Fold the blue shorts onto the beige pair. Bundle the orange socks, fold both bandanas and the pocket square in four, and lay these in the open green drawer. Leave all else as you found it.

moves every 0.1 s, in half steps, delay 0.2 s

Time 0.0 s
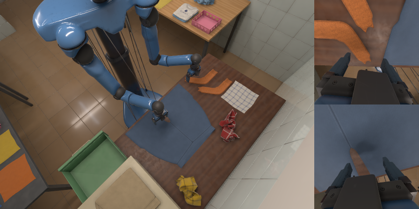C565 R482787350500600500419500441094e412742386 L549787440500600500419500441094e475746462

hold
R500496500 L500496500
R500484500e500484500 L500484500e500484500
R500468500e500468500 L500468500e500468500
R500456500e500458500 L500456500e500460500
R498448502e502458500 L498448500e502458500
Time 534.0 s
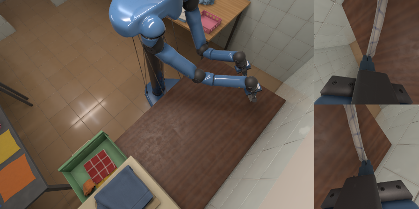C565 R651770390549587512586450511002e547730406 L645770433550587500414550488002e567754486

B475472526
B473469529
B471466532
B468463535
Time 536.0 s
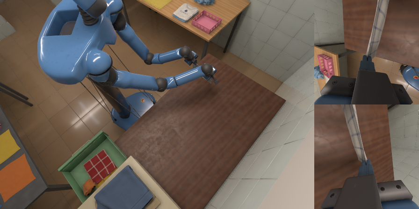C565 R580770432535586536567450555002e483730391 L551770466542586527434550445002e457754469

B478475524
B481479520
B485483517
B488487513
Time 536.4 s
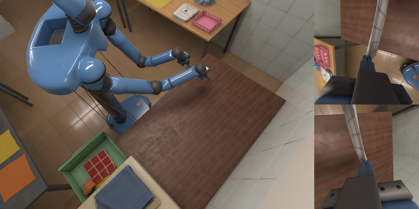C565 R569770435532586539562450560002e475730386 L538770466540586530438550440002e444754462

B492491509
B496495504
hold
hold
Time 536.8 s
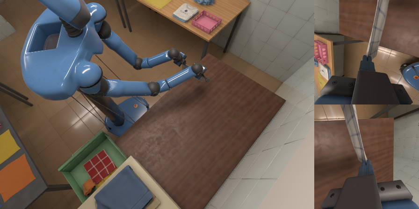C565 R565770435531586539561450562002e473730384 L533770466539586531440550438002e439754459

hold
hold
hold
hold
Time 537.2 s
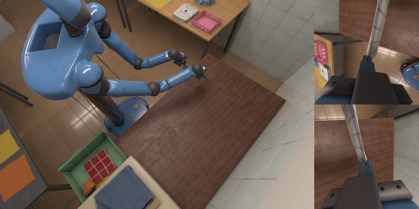C565 R565770436531587539561450562002e473730384 L534770466539587531439550438002e440754459

hold
hold
hold
R500500500500500500500
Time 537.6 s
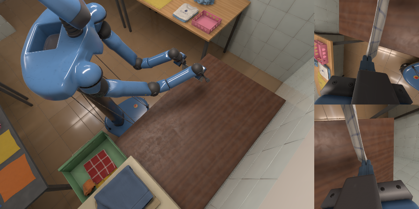C565 R565770435531587539561450562002e473730384 L533770466539586531439550438002e439754459

hold
hold
hold
R504504498 L506504500
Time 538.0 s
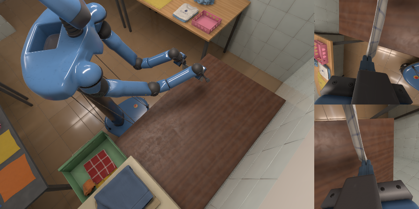C565 R565770436531586540561450562002e473730384 L533770466539586531439550438002e439754459

R510512497500502498500 L514512499502500498500
R516520495502502496500 L518522499504502498500
R518528493504502496500 L520528497504502498500
R509532491504502496500 L512532493504502496500
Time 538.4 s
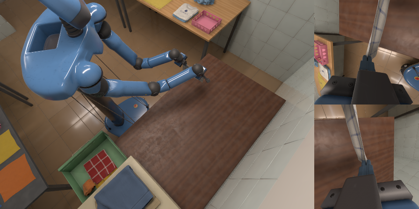C565 R567773435532586540561449561002e473730384 L536773466540586532439551439002e440754459

R499534490504502496500 L499532490504502496500
R489532487504500496500 L487530487504500496500
R481526483504500496500 L481526483504500496500
R476520478506500494500 L477522480506500496500
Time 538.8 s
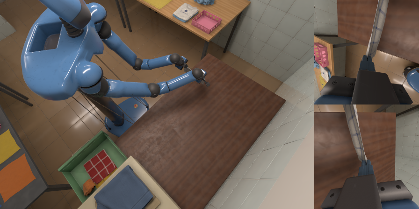C565 R567780433535584542560446559002e471733382 L537780464543584534440555441002e437756458

R476516476506500494500 L476516478506500496500
R474514474506500496500 L474512474504500496500
R474512474504500496500 L474510474504500496500
R474510476504500496500 L472512474506500496500
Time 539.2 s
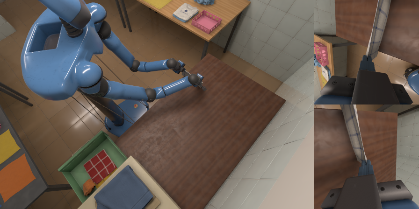C565 R562784428538581545558441557002e463742377 L532784459546581537442559443002e430758457

R474510476504500496500 L472510476504498496500
R474512474504500496500 L474512476504500496500
R474514474504500496500 L474514476504500496500
R476516476504500496500 L474518476504500498500
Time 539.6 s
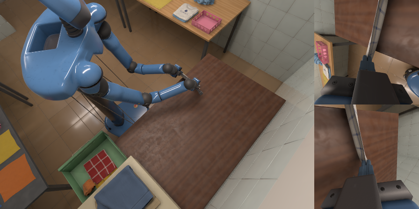C565 R556786422541578547556438555002e456749373 L526786453548578540444562445002e424761456

R476520476504500498500 L474518476504500498500
R476522476504500498500 L476520476504500496500
R476520478504500496500 L476520478
R478520477 L477522480502500498500
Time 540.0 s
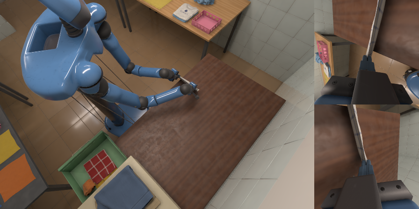C565 R551791417543576550554435553002e448754369 L520790448551575542446566447002e419762455

R478522477502500496500 L477522480504500498500
R478522477504500496500 L477522480504498496500
R478522477504500496500 L476522478504500496500
R478522477 L478522477504500498500
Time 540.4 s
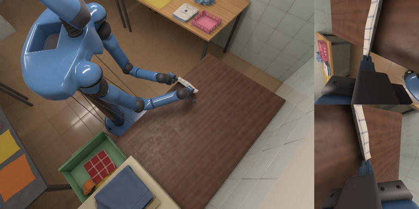C565 R546795412545573551552432552002e441758366 L515795443552573544448568448002e415763455

R478522477504500498500 L479522479504500498500
R479524479504500496500 L477524480502500498500
R479522479504500496500 L479522479502500496500
R483518483 L483518483
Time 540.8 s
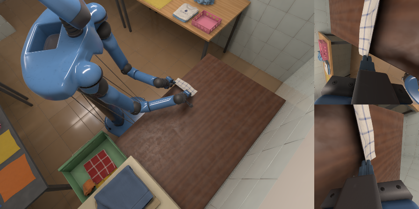C565 R541801407546571553550429550002e435761364 L510801438554571545449570450002e412764455

R489512489502500498500 L487514489502500498500
R496508494 L494506494
L498502498
hold
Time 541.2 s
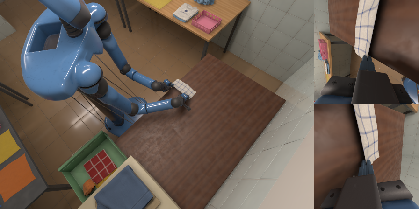C565 R538804404547569554549428549002e431762362 L508804436555569546451572451002e410764455

hold
R500496502500500500510 L500496502500500500510
R502492504500500500514 L502494504502500500514
R504492504 L504492506
R506494504 L504492506
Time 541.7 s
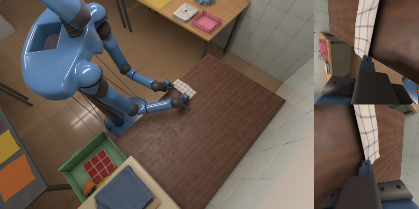C565 R539803405547569554549428549002e432762362 L508803436555569546451572451002e411764455

hold
R500496500 L500498500
R494492494 L496492494
R489486489 L489486491
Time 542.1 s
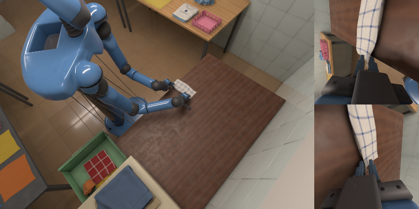C565 R540802405547569554549428549016e432762363 L509802437555569547450572452016e411764455

R487482487 L485482489
R487482487 L485482487
R487482487 L485480487
R487482487 L485482489
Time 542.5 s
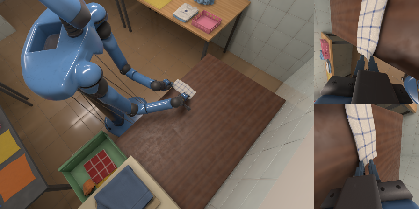C565 R537799403547569554549428549016e430762362 L506799435555569547451572452016e410764455

R493488490 L491490493
hold
hold
hold
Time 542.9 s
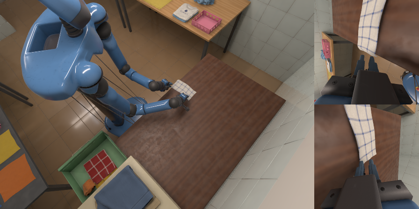C565 R535796401547569554549428549016e428763361 L504796432555569547451572452016e410764455

hold
hold
R500500502
hold
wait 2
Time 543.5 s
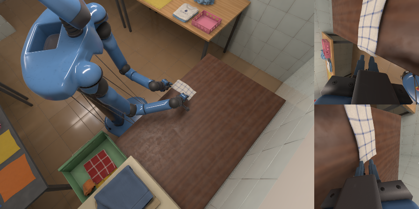C565 R536796401547569554549428549016e428763361 L504796433555569547451572452016e410764455

R500494498 L498492502494498496534
R498490498498502502500 L496484504485494493500
R498486496496502502500 L494478506479492487500
R500482494496502502500 L495474508475490482500
R499480492496502504500 L493476511473490482500
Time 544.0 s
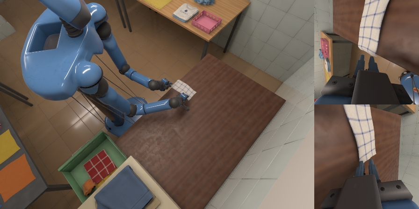C565 R535795401547570553550429549016e429763361 L504794433557570543455570445023e407765457

R499480492496502504500 L495478510473490482500
R499478492496502504500 L495480512473490482500
R499480492 L493482513473488482500
R499480492496502502500 L493486513473488482500
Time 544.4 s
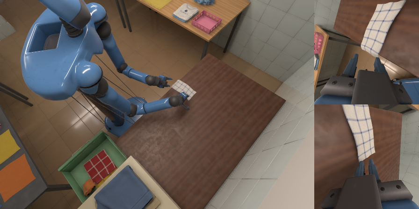C565 R535791399546573551553432550016e430762361 L502789435563570533469562428050e401766462

R499478490496502504500 L495488512473490482500
R497478492496502504500 L495492512473490482500
R499480492496502504500 L493496513473490484500
R499484492498502502500 L495500512469492488500
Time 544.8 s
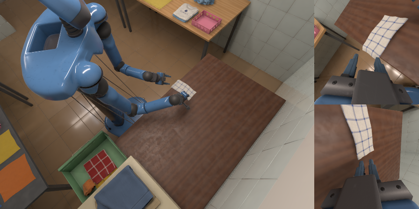C565 R535786397545575548556434551016e432762361 L501786438570567524483549414050e394766467

R501484492498504502500 L497502510467494492500
R500484494498504502500 L497504512468496494500
R500484494498504502500 L497506514466496496500
R499484492498506504500 L497506516466496494500
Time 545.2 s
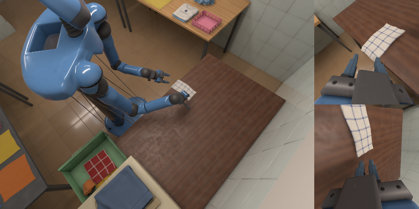C565 R535783395544577546558437551016e433761361 L500786441574566513492528404050e387765471

R499484492496504504500 L499506516466496494500
R501484492498504502500 L499506516468496494500
R501484492498504502500 L501506518468496494500
R501484490498504502500 L501508518466496496500
